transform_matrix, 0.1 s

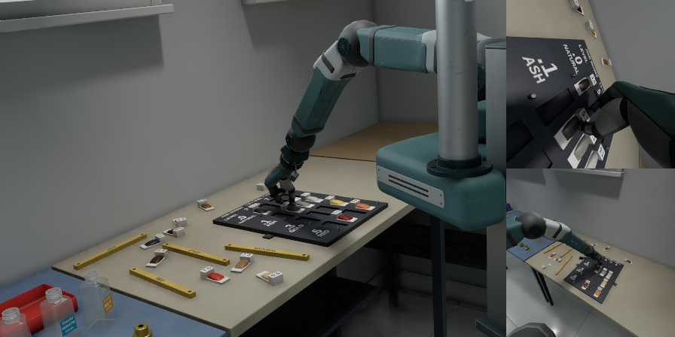R 768 117 32, 17 -33 -93, 78 62 -8, 6, tips 16 32 125, 16 61 125, 6 45 65. Base. Camera -740 707 582, 92 -30 -26, -34 -93 -11
matrix: -0.601 0.781 0.171 0.768 0.711 0.620 -0.333 0.117 -0.366 -0.079 -0.927 0.032; gripper: 0.006; thumb: 0.016 0.032 0.125; index: 0.016 0.061 0.125; middle: 0.006 0.045 0.065
base: 0.000 0.000 0.000

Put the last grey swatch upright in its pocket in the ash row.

matrix: -0.600 0.781 0.171 0.768 0.711 0.619 -0.333 0.117 -0.366 -0.078 -0.927 0.032; gripper: 0.000; thumb: 0.018 0.040 0.123; index: 0.016 0.055 0.123
